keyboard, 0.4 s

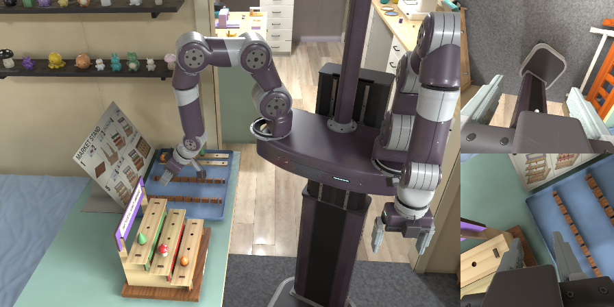R -246 839 1035, -52 83 20, 38 1 93, 45. L 377 741 625, 0 100 0, -100 0 9, 94. Base. Camera 1054, -2 59 81, 100 4 0

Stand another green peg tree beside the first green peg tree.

R> d17 f27 w88 e12 z2
